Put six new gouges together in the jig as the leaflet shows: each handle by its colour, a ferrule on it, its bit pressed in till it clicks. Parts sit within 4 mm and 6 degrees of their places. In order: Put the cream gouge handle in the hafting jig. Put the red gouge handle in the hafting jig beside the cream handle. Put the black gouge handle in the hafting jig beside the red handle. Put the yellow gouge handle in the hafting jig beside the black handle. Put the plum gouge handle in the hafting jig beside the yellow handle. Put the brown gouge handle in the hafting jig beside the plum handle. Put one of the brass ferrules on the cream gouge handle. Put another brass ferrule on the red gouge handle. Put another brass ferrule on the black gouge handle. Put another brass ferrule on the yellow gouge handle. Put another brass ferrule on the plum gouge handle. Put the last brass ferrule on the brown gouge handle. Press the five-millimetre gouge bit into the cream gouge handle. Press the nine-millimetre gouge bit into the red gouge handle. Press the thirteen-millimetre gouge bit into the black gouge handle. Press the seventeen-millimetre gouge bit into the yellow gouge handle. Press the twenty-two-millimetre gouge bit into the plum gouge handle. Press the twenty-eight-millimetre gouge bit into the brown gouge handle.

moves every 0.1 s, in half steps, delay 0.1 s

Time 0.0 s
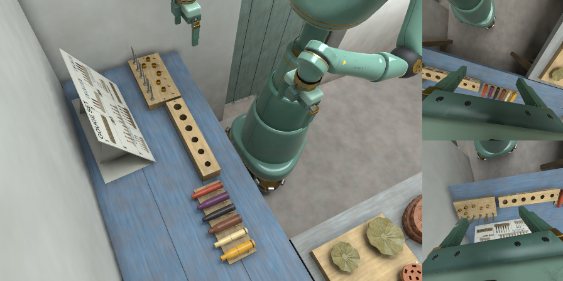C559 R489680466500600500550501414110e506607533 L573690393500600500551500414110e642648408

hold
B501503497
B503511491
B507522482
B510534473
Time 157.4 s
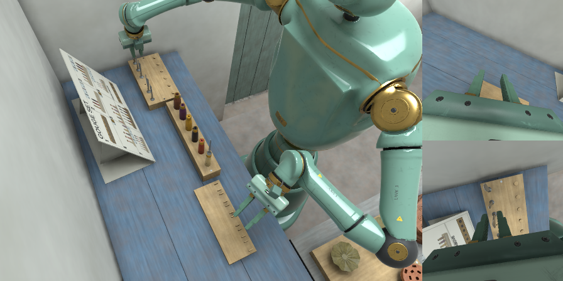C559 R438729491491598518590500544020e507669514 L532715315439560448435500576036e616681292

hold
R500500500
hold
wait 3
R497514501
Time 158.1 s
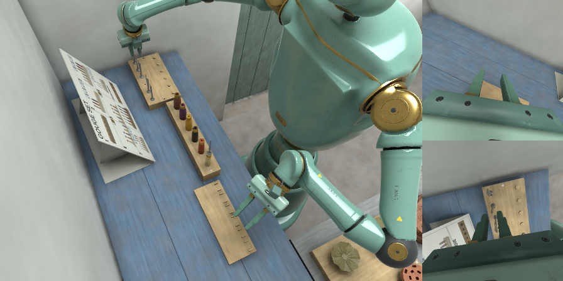C559 R437730492491598519590500544020e507669514 L532715315439560448435500576036e616681292

R495530504
R495544509
R497550510
R496544507
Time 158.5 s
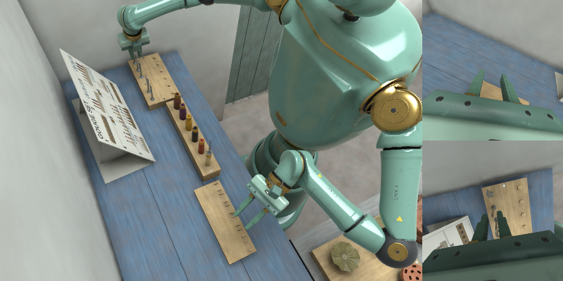C559 R436735493491598519590500544020e507672512 L532715315439560448435500576036e616681292

R497528505
R499514502
hold
hold
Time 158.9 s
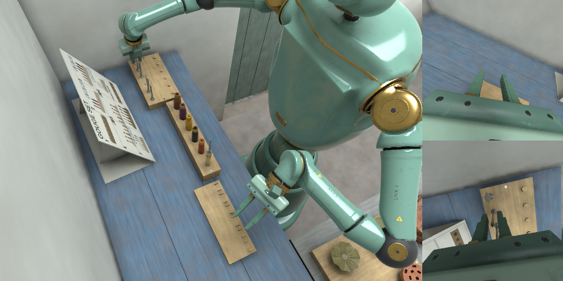C559 R436742495491598519590500544020e507674510 L532715315439560448435500576036e616681292

R500498500500500500480
hold
hold
hold
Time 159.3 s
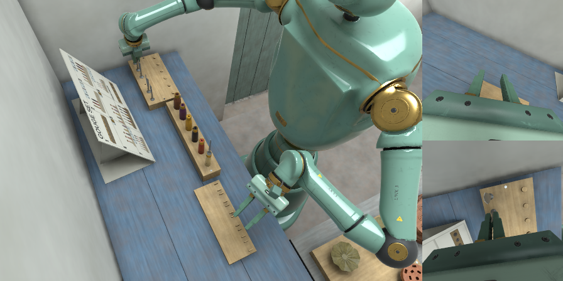C559 R436742495491598519590500544004e507674511 L532715315439560448435500576036e616681292

R500498500
R500484500
R500464500
R499438497
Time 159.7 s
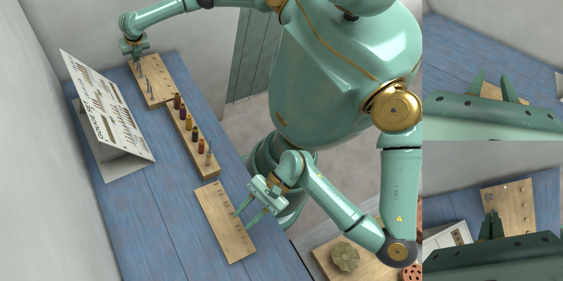C559 R436740495491598519590499544004e507674511 L532715315439560448435500576036e616682292

R500418496
R504404493
R511398485
R520402472
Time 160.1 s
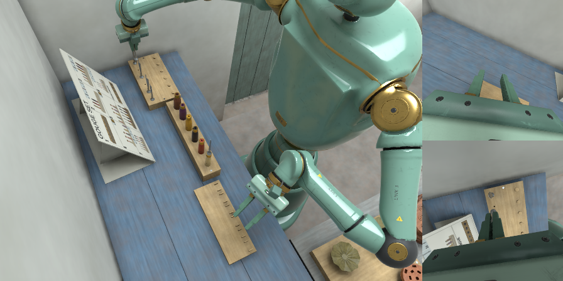C559 R436722493490598519590500544004e506668515 L532715315439560448435500576036e616681292

R528414458
R541444436
R552474419
R560492410
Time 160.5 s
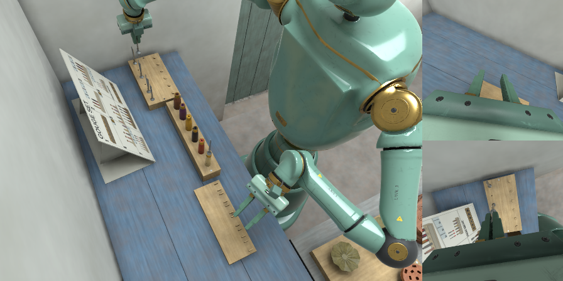C559 R443707483490598519590501544004e506662516 L532715315439560448435500576036e616681292

R561498408
R561502408
R559502407
R558502409
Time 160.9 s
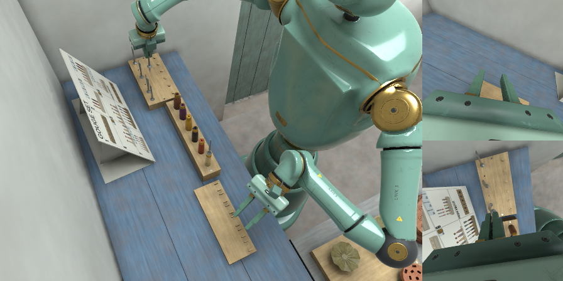C559 R456707463490598519590500544004e503662513 L532715315439560448435500576036e616682292

R559502407
R562502406e473508446
R561502408
R558502409
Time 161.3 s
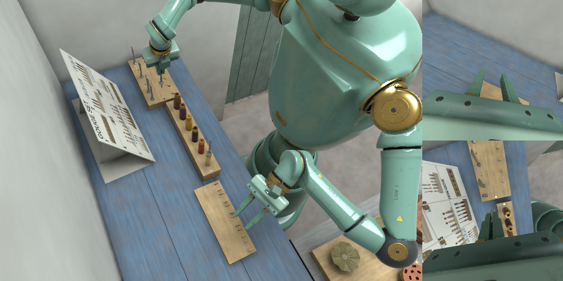C559 R469707444491598519590500543004e498663503 L532714315439560448435500576036e616681292

R558502409
R557500411
R561500408e477498418
R561500408e483500412
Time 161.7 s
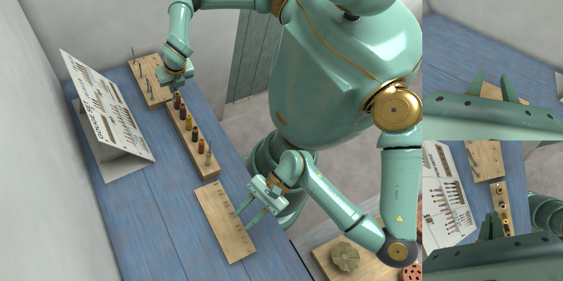C559 R481708425491598519590500543004e492662488 L532715315439560448435500576036e616681292

R560502410e488498411
R557502411e494496409
R558502413e499496408
R551500421e504496415
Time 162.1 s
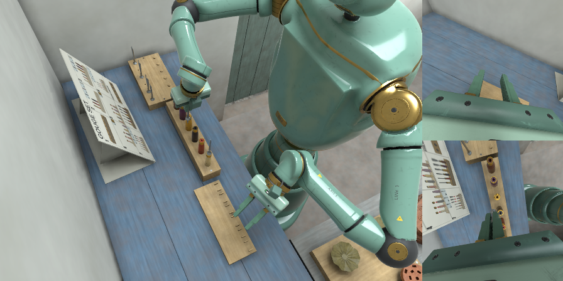C559 R494708405491598519590500543004e489661469 L532715315439560448435500576036e616681292

R543500432e508498429
R531500453
R518500471
R510500487
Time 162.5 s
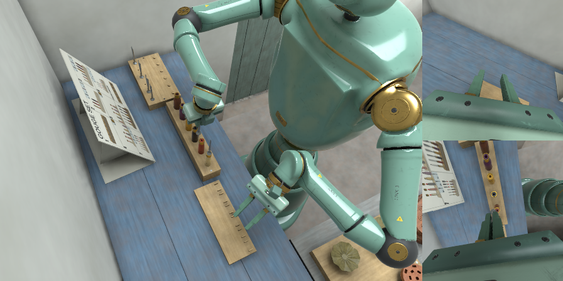C559 R502709393491598519590500543004e490660453 L532715314439560448435500576036e616681292

hold
hold
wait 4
R504504505501500498500
R508508507502500497500
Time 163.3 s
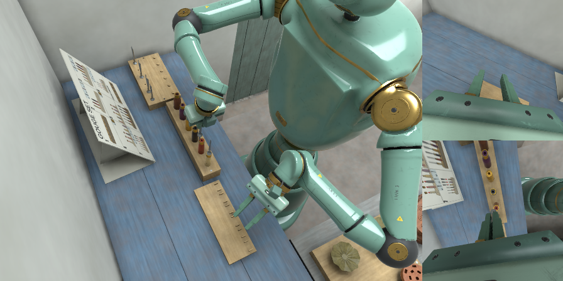C559 R502709392491598518590500544004e491660452 L532715315439560448435500576036e616681292

R508510507
R507510504503500499500
R503512502
R502512501
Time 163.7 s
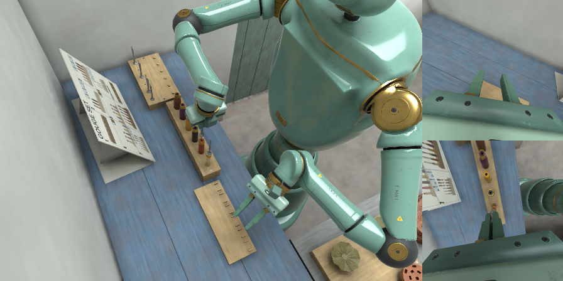C559 R504711393492598520590498543004e491661452 L532715315439560448435500576036e616681292

R500514500
R500518500
R500522500
R500526500
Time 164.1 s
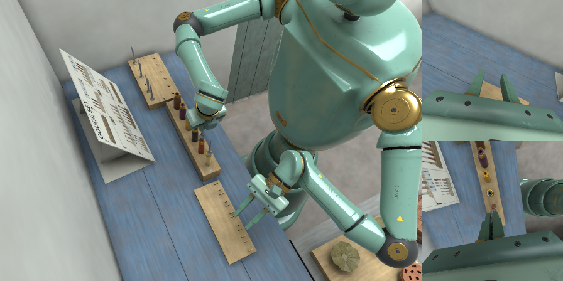C559 R504714393492598520590498543004e492664452 L532715315439560448435500576036e616681292

R502530501
R500532500e510534503
R499530502
R499528502
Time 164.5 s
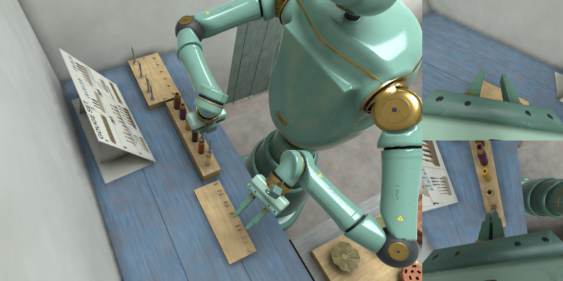C559 R504718393492598520590498544004e493668452 L532714315439560448435500576036e616681292

R501520503
hold
hold
hold
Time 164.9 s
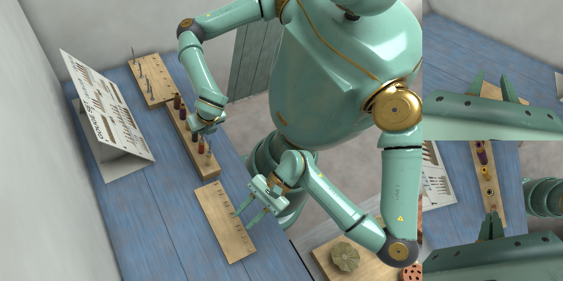C559 R504719393492598520590499544004e493669452 L532714315439560448435500576036e616681292

R498510503
R498500503
R498494503
R501490503
R502490501500500500500
